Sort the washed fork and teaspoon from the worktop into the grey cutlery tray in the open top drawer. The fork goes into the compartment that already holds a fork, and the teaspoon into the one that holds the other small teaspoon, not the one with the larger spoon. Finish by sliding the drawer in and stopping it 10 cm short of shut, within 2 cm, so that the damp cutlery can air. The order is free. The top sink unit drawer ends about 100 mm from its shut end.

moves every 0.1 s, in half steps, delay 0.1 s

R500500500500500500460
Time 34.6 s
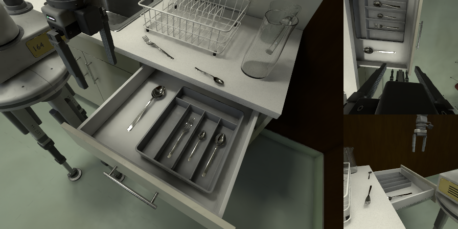C555 R466569328500600500451500413080e404453357

R507504505500500500460
R518508514500502500460
R540518531500502500470
R563530549500504500500
R579538565500506500500
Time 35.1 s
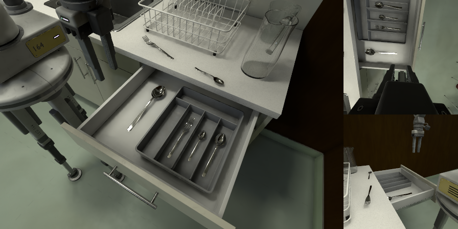C555 R473572333500600500449500414032e410455357

R588542572500508500500
R590542573500508500500
R590542571500508498500
R590542571500508498500
R590542571500508498500
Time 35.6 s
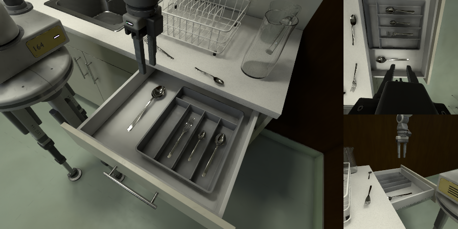C555 R495582351500600500443500417032e429465359

R590544573500508500500
R590544573
R590542571502506498500
R590542571502508498500
R590542571500508498500
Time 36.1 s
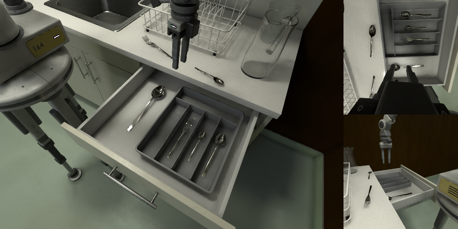C555 R517593369499600500438500421032e447480367

R590544573500508498500
R583540566500508498500
R570534556500508500500
R552524542500506500500
R531516524
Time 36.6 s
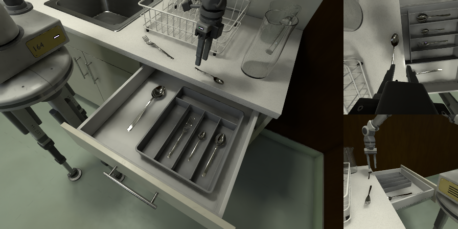C555 R535602385499600500434499425032e460500376

R515506510
R506502503
hold
hold
hold
R500508500500502498500
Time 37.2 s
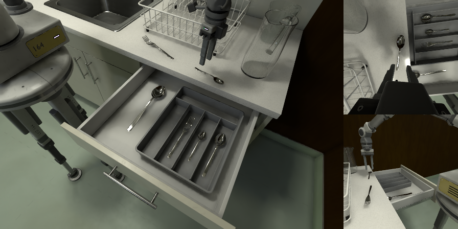C555 R537603386500600500433500426032e461502377

R502522502
R505540505500502500500
R507554507500502500500
R507556507500504500500
R504546503
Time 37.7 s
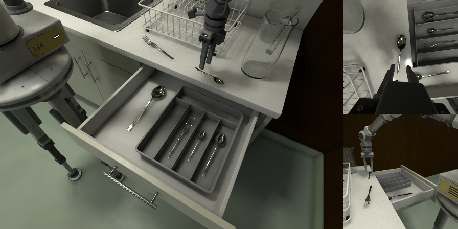C555 R538611387500600500432500427032e464509378

R502534502
R500524500
R500514500
hold
hold
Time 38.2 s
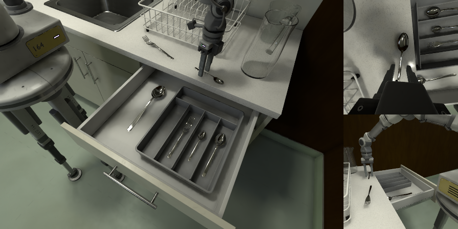C555 R539618387500600500431500427032e465512378

R500500500500500500468
hold
hold
hold
hold
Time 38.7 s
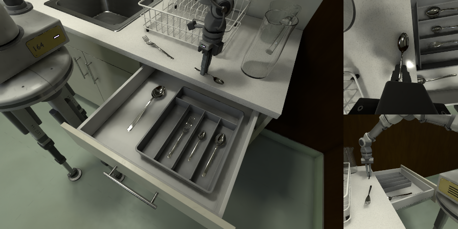C555 R539618387500600500431500427006e465512378

hold
R500498500
R500490498
R498476496
R495458495
R495444493
R495450493
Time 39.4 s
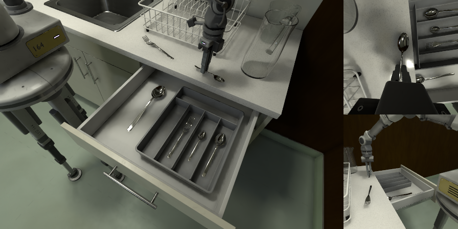C555 R538613387500600500431500427006e463507378

R497464494
R500482498
hold
hold
R500500500
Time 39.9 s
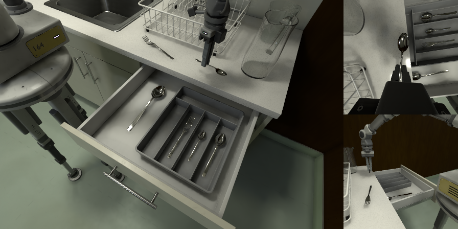C555 R538606386500600500431500427006e462504377

hold
R499502494500496500500
R497506480500492500500
R493514461500484500500
R490522439500474500500
R487526427500466500500
R484526423500460500500
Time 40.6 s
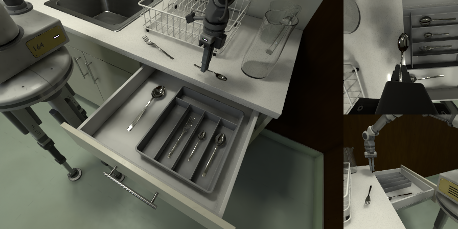C555 R537609377500600500442500419006e462504370

R481522430500458500500
R480516438500458500500
R486512451500460500500
R491510463500460500500
R494510470500458500500
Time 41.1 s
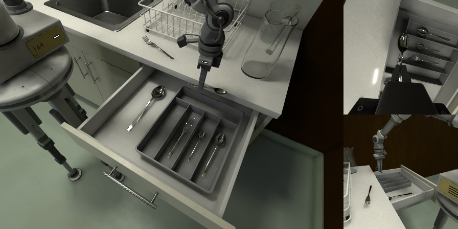C555 R533614362500600500473500404006e461503360

R494512472500458500500
R494514470500458500500
R496514466500458500500
R497516462500458500500
R497516460500460500500
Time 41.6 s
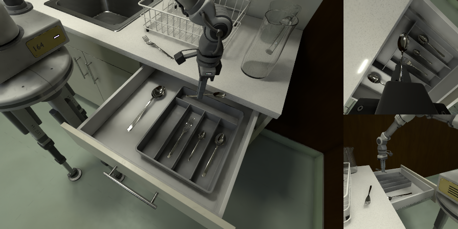C555 R531617354500600500509500400006e461505353

R497520458500460500500
R496520456500460500500
R496522452500458500500
R498522450500458500500
R497526446500460500500
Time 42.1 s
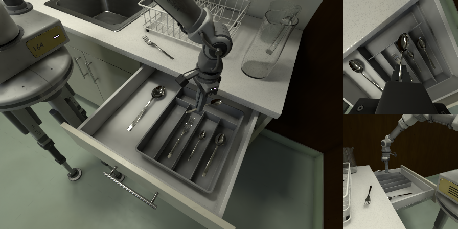C555 R531622343500600500544500410006e460511344

R497528444500460500500
R497528442500458498500
R499526442500458498500
R498526450500460500500
R499524462498460500500
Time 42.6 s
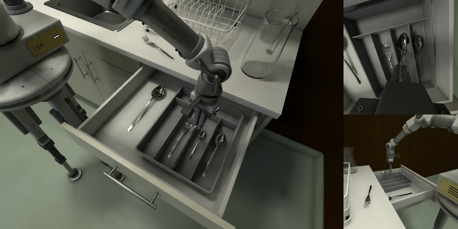C555 R530629329500600500572500431006e459519335

R498534472498464500500
R500554472500474498500
R499574476500484500500
R498580486
R500568498
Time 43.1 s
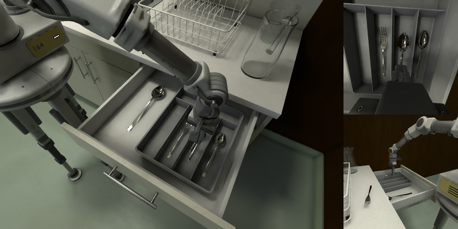C555 R530641322500600500586500450006e460532332

R500550502
R502528500500500500511
hold
hold
hold
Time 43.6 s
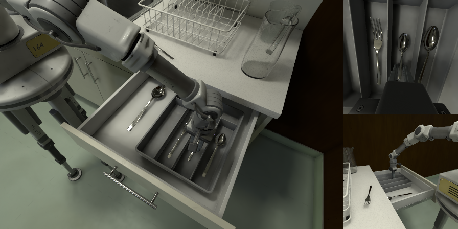C555 R530650322499600500587500450017e461538333

R500500500
hold
hold
R500486500
R500468500
R498436502
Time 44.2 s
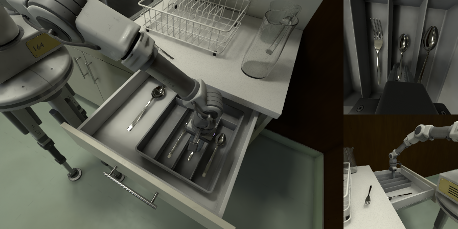C555 R530648322500600500586500450017e461535332

R495418509500498500515
R489418528500490500500
R480434553502478500500e484420502
R472446578502468500500e485422510
R463452593500464500500e486424520
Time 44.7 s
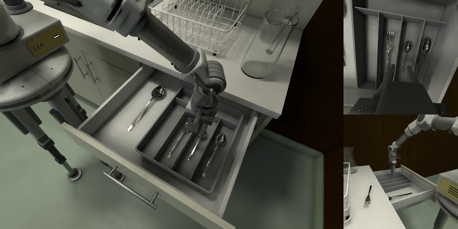C555 R526630331500600500592500461032e457516333

R461456604500462500500e490428532
R461458606500460502500e488434534
R462460602500458502500
R464462601500458502500
R464464597500460500500
